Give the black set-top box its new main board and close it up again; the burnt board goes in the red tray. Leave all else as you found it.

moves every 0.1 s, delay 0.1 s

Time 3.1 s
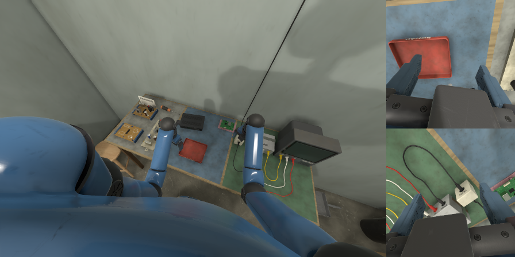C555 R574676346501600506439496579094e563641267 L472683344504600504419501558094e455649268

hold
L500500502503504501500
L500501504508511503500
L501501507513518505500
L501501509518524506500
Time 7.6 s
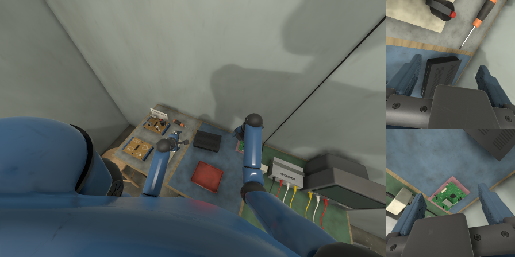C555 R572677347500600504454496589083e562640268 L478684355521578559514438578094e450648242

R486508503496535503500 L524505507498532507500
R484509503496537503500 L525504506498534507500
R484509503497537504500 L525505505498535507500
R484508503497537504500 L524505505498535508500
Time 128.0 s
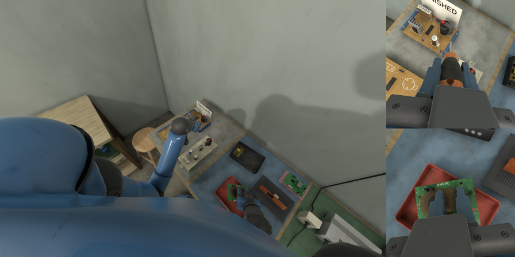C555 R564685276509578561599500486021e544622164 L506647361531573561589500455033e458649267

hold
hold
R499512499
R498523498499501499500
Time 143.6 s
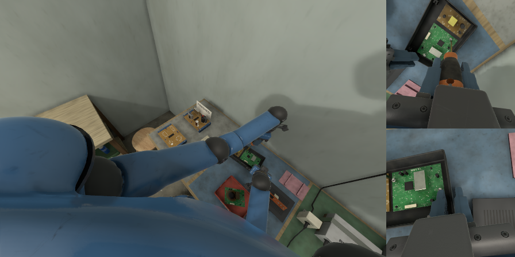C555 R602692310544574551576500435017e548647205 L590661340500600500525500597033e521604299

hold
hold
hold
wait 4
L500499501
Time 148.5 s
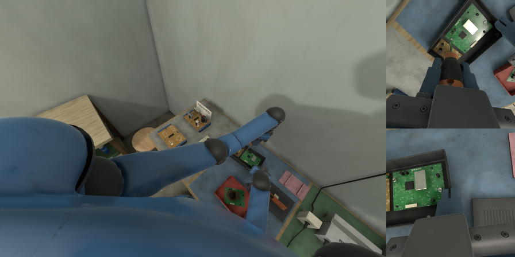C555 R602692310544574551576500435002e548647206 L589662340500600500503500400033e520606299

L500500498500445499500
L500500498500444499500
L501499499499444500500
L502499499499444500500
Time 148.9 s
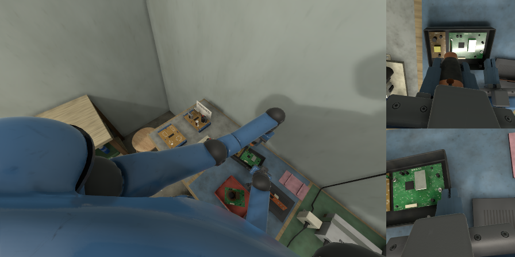C555 R602692310544574551576500435002e548647205 L589662339500600500570500429033e520607298

L501499499500444500500
L501500499500444500500
L501499500500445500500
L501499500500445500500
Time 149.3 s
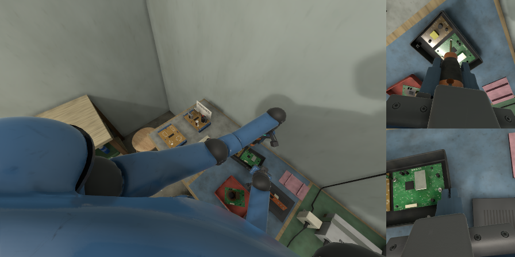C555 R602692310544574551576500435002e548647205 L590662339500600500600500507033e521606299

L501499500500444500500
L501499501500444500500
L501499501500444500500
L501500501500448500500
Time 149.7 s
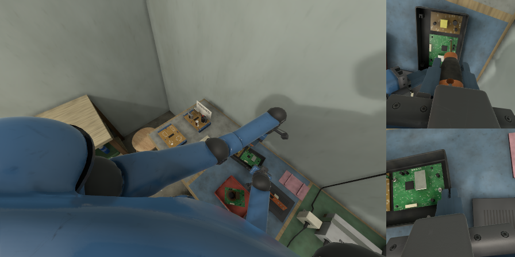C555 R602692310544574551576500435002e548647205 L590662339500600500560500580033e521605299

L500504500500469500500
L500507500500493500500
L499506500500522500500
L499504499501545499500
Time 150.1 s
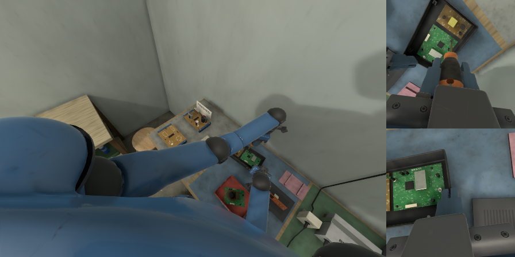C555 R603692311544574551576500435002e548647206 L591663340500600500532501595033e522604299

L499504499501555499500
L499504499500557500500
L499503500500556500500
L498503500500556500500
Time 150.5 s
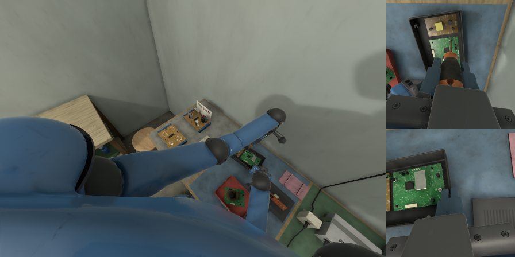C555 R603692311544574551576500435002e548647206 L590663339500600500591500542033e521605299

L498503500501557500500
L498503500501557500500
L498503501501557500500
L498503501500557500500
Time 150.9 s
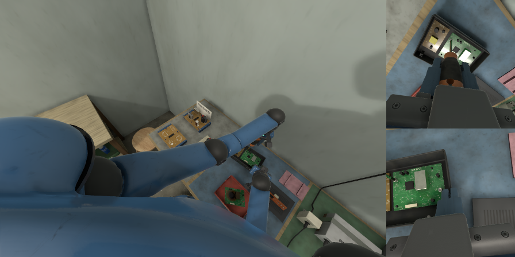C555 R603692311544574551576500435002e548647206 L590663339500600500591500459033e521606299

L499503502500556500500
L499503502501556500500
L499503502501556500500
L499503502501557500500
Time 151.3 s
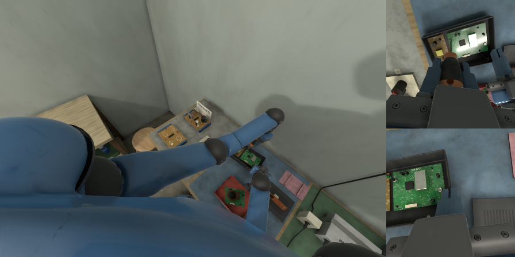C555 R603692311544574551576500435002e548647206 L589663340500600499518499402033e520606299

L500503502501557500500
L500503502501556500500
L500503502501556500500
L500503502501557500500
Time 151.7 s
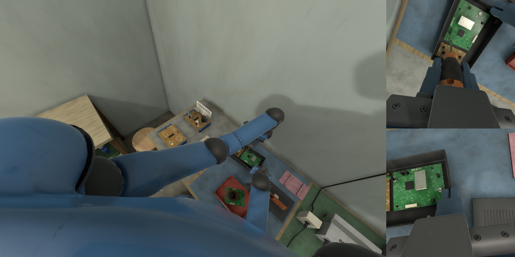C555 R603692311544574552576500435002e548647206 L589663340500600500446500416033e521606299

L501503502501556500500
L501503501501556500500
L501503501501557500500
L501503501501553500500
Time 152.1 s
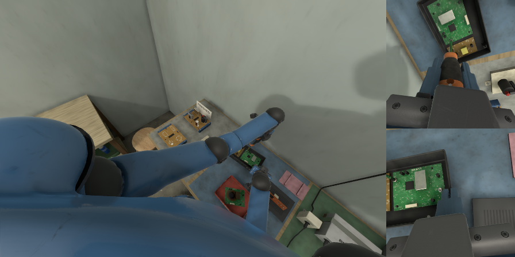C555 R603692311544574552576500435002e548647206 L590663340500600500400500496033e521605300

L500503501501533500500
hold
hold
hold
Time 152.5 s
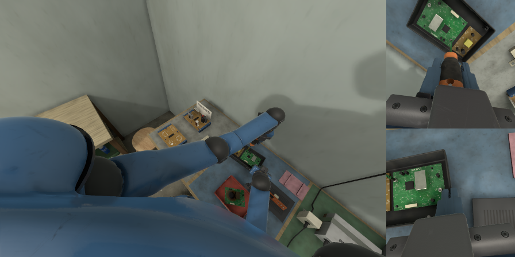C555 R603692311544574552576500435002e548647206 L590663340500600500403500525033e521604300

L500499501
L500495501500497500500
L499495501500477500500
L498497500500455500500
L498499499500446500500
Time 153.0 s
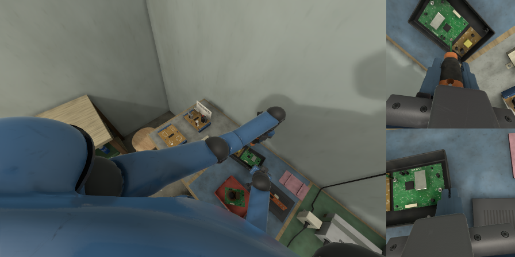C555 R602692310544574552576500435002e548647205 L590662340500600500400500509033e521605299

L499499499500445500500
L499499499500445500500
L499499499500444500500
L499500499500444500500
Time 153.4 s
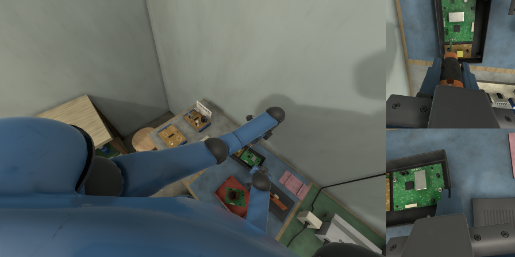C555 R602692310544574551576500435002e548647205 L589662340500600500434500425033e520606299

L499500498500445500500
L499499498500445500500
L500499498499444500500
L500500498499444500500
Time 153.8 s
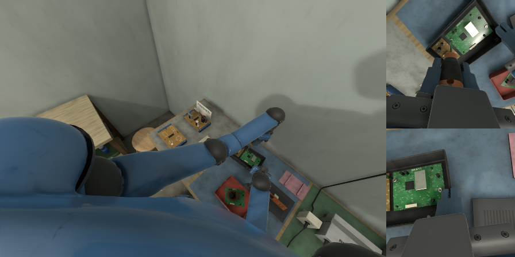C555 R602692310544574551576500435002e548647205 L589662340500600500503500400033e520607299

L500500499500444500500
L501500499500444500500
L501499499500445500500
L501499499500445500500
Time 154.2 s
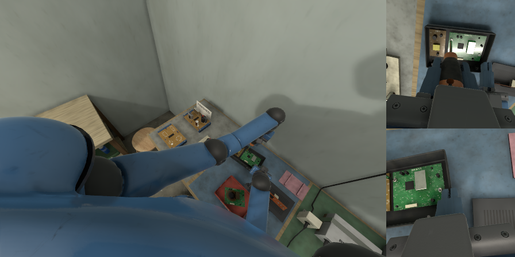C555 R602692310544574551576500435002e548647205 L589662339500600500584500446033e520606299

L501499499500444500500
L502499500500444500500
L502499500500444500500
L501499500500445499500
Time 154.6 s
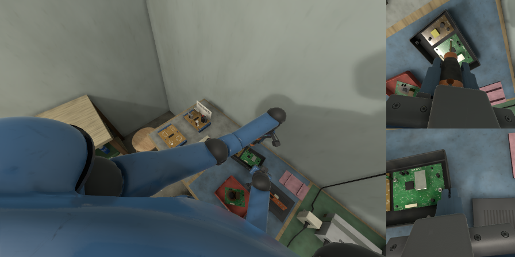C555 R602692310544574551576500435002e548647205 L590662339500600500598500517033e521606299

L501500501500445499500
L501500501500444500500
L500499501500448500500
L500503500500468500500
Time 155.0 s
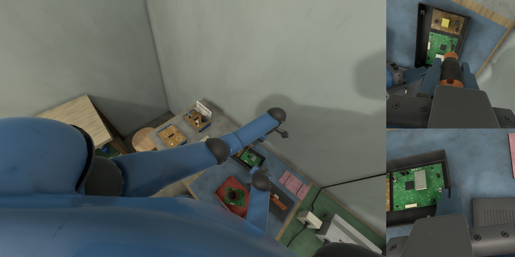C555 R602692310544574551576500435002e548647205 L590662339500600500543500590033e521605299

L500507500500493500500
L500505500500522500500
L499503499500545500500
L499503499501555500500
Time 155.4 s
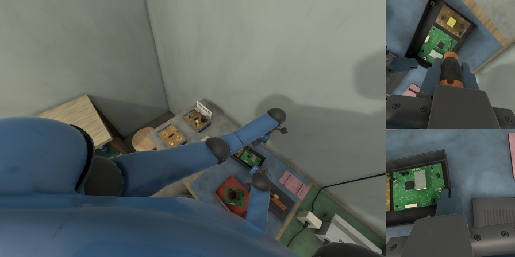C555 R603692311544574551576500435002e548647206 L590663340500600500539500592033e521605299

L498503499501557500500
L498503500500557500500
L498503500500556500500
L498503500501556500500
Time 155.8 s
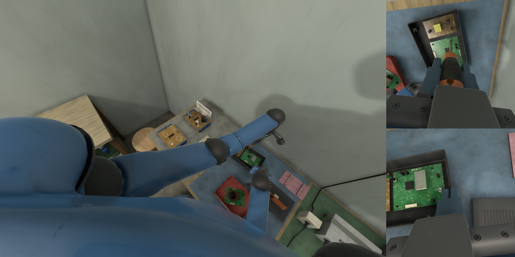C555 R603692311544574552576500435002e548647206 L590663339500600500598500522033e521606299

L498503500501557500500
L498503501501557500500
L498503501500557500500
L499503502501556500500
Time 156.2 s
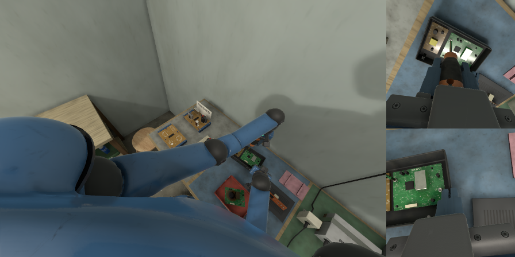C555 R603692311544574552576500435002e548647206 L589663339501600500586499449033e520607299

L499503501501557500500
L499503502501557500500
L499503502501557500500
L499503502501557500500
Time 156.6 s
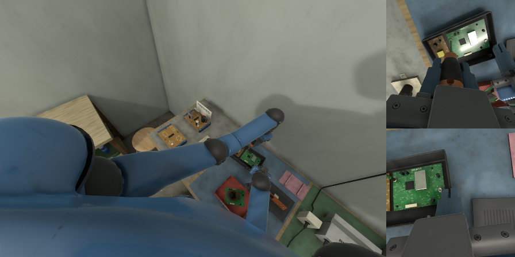C555 R603692311544574552576500435002e548647206 L589664340500600500518500402033e520607299

L500503502501556500500
L500503502501556500500
L501503502501557500500
L501503502501557500500
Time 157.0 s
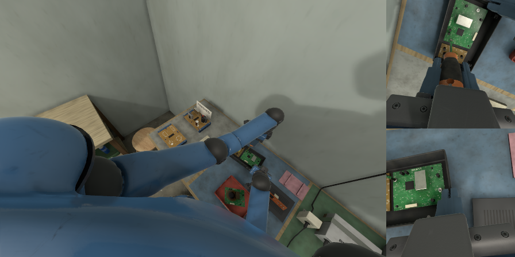C555 R603692311544573552576500435002e548647206 L589664340500600500438500422033e521606299

L501503501501557500500
L501503501501557500500
L501503501501553500500
L500499501500533499500
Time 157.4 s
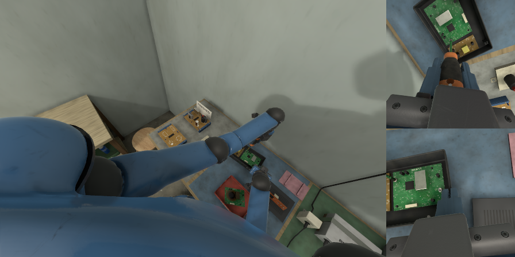C555 R603692311544573552576500435002e548647206 L590664340500600500400500496033e521604300

L500495501500508499500
L499495500501479500500
L498497499501456501500
L498499499500446500500
